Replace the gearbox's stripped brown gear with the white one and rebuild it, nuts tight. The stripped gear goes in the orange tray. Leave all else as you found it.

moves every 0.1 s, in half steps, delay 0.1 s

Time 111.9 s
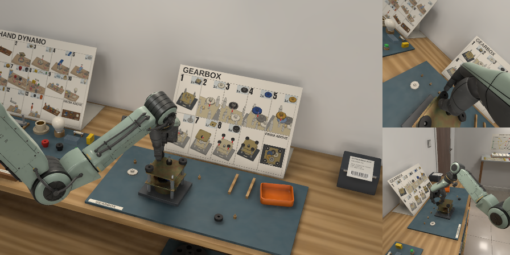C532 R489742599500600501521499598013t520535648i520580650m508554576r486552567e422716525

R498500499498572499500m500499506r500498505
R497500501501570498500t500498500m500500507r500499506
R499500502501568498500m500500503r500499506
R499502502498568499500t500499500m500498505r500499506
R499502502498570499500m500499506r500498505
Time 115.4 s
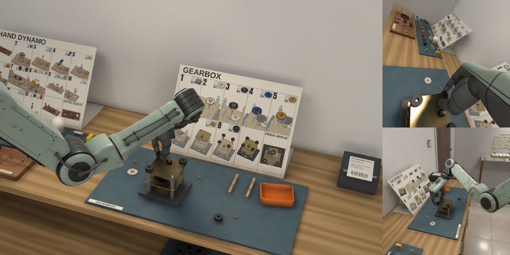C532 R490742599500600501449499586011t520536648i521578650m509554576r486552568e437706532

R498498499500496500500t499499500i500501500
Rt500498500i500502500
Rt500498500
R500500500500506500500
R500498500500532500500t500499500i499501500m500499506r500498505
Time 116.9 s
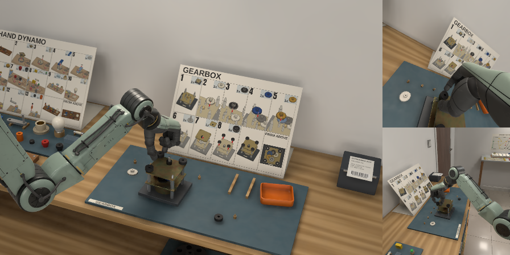C532 R489742598500600502565498576016t519532648i520581650m508553589r486549579e412720523

R499500502498568499500
R499502502498570499500
R499502502498572499500
R499500502498572499500
R499500502498572499500i500498500
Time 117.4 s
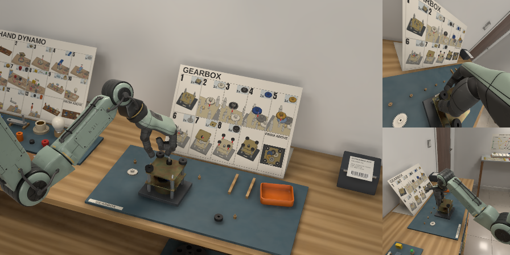C532 R489742598501600501598498518016t519532648i520581650m508552589r486548580e408721527

R499500502497572501500t500503501i500495500
R499500502497572501500i500494500
R501500503497572501500t500504500
R498500503497568501500t500501499
R497500501497522501500t500505498i501493498m500500498r500501498
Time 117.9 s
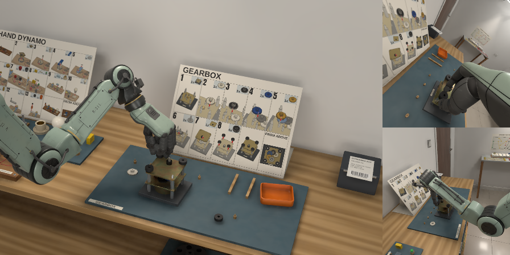C532 R489742599502600500587498452011t519535649i520577651m508552589r486548580e412714541

R498500499499464502500t501511497i502487496m500500496r500500496
R497500498499434502500t501513497i502484495
R497500498500426500500m500500496r500500496
R498500499500426500500t500513496m500500496r500500497
R498500499500426500500i503484495m500500496r500500497
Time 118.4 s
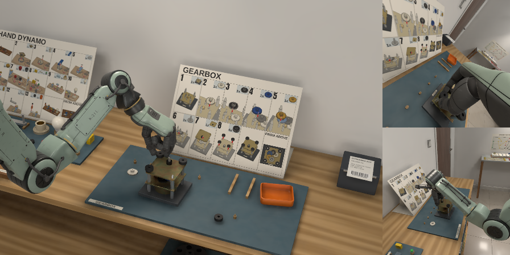C532 R489742599502600499599498490008t521537648i521576650m508553584r486548575e410717536

R499500497502426501500m500500496r500501497
R499500497502426501500t500512497m500500496r500501497
R499500497502428501500
R499500497502428501500m500500497r500501497
R498500499500430500500
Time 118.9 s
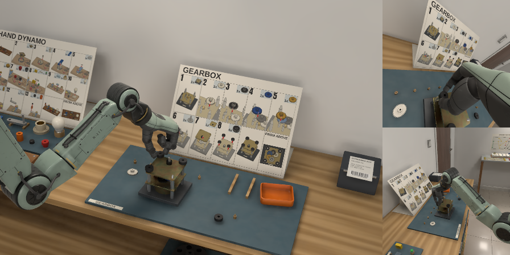C532 R489742599501600500583499555008t520537648i521576650m508553579r486549571e408721525

R499500497500430500500m500501498r500501498
R499500497502428501500
R501500498502428501500m500501499r500501499
R501500498501428503500
R501500498501426503500
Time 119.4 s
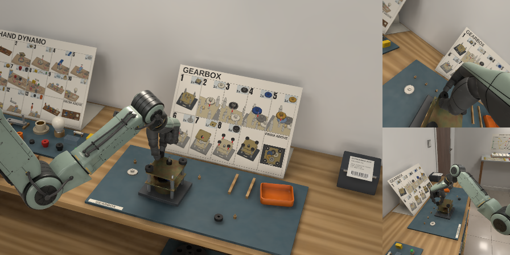C532 R489742599501600501531499595009t520537648i521576650m508554576r486551568e417719523

R501500498502426501500
R501500498500426500500i502486496
R503500499499426502500t501506498i501493498
R503500499499426502500t500499500i500499500
R501498498502466501500i500501500
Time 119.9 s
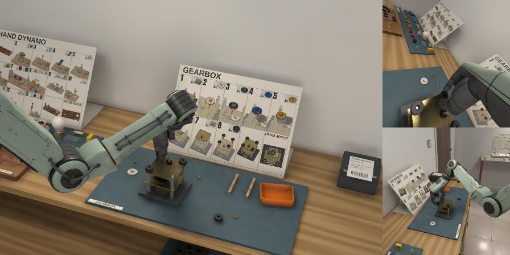C532 R489742599500600501462499592010t520536648i521577650m508554576r486551568e433710529

R500498500502526501500
R498498499500562500500t500499500i500500499
R497498498500572500500t500499500i500501500
R498500499500572500500t500497500i500502500
R500502500500570500500t500498500
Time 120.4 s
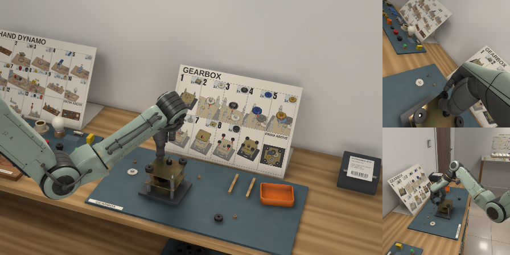C532 R489742598500600502496498600013t520535648i521579650m508554576r486551568e428713527

R500502500500572500500t500499500
R497500501499572497500i499501500m500499505r500498504
R497498501499570497500t500499500m500499507r500497507
R497500501500570500500m500500507r500497508
R499502502500568500500m500500503r500499507
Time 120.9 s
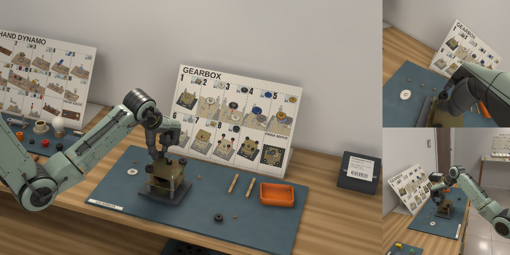C532 R489742598501600502561498579015t520533648i520581650m508553581r486549573e413720523

R499502502498568499500m500500503r500500505
R499500502498570499500t500499501
R497500501498572499500m500500503
R499500502498572499500m500500503
R499500502498572499500
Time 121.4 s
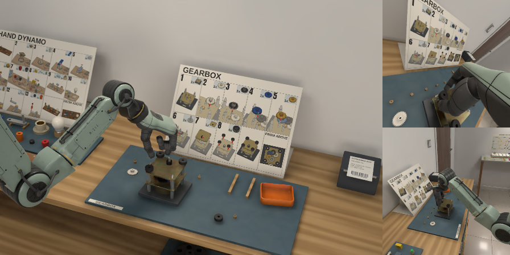C532 R489742598501600501597498524017t520531649i520581650m508553586r486548579e408721527

R501500503497572501500t500504500i500496500m500500503
R498502503497572501500t500506500i500495500
R498500503497572501500t500502500i500497500
R499500502497572501500t500505499i501495499m499500500
R499500502497544501500t501510497i502490497m500500497r500501497
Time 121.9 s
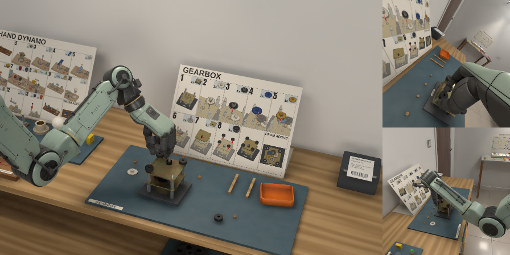C532 R489742599502600500590498456011t519535649i520578650m508553589r486548579e411715540

R499500502499484502500t501515495i502485495m500500496r500500496
R498500499499442502500t502514496m500500496
R499498497500428500500i502485496m500500496r500500497
R499500497500428500500m500500496r500500497
R498500499500428500500i502486496m500500496r500500497
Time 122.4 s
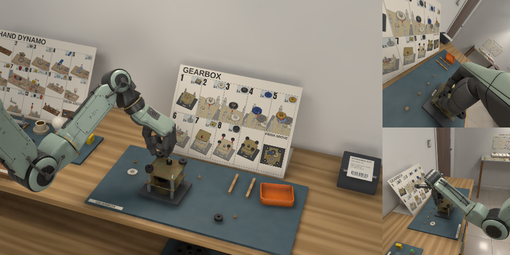C532 R489742599502600499599498484008t521537648i521576650m508553584r486548574e410717537

R500500500502426501500t500514496m500500496r500501497
R498500499502426501500m500500496r500501497
R499500497502428501500
R501500498502430501500m500501497r500501497
R500500500500430500500
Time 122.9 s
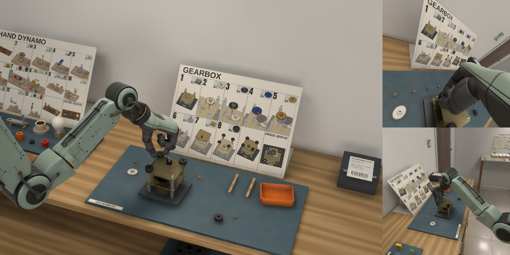C532 R489742599501600500586498551008t520538648i521577650m508553578r486549570e408721525

R500500500500430500500
R501500498502430501500m500500499r500502499
R501500498501430503500
R500500500501430503500
R500500500501428503500
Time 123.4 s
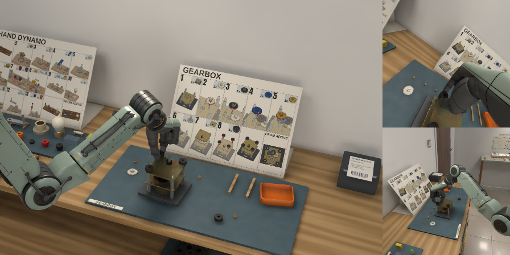C532 R489742599501600501535498594008t520538648i521577650m508554576r486552567e416719523

R501500498499428502500
R500500500500428500500
R500500500500428500500t501508498i502490498
R500500500499428502500t500502500i500498500
R502500501499438502500t500499500i500501500
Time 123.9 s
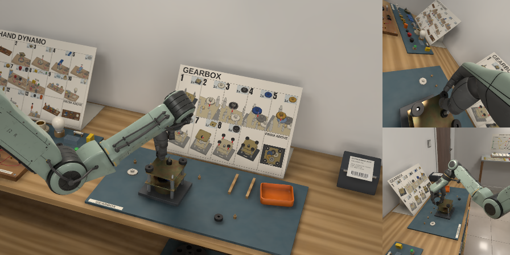C532 R489742599500600502466498594009t520537648i521577650m508554576r486552567e432711528

R500500500500466500500
R500500500500490500500t500499500i500500499
Ri500501500
R500498500t500498500i500502500
R500498500500510500500i500502500
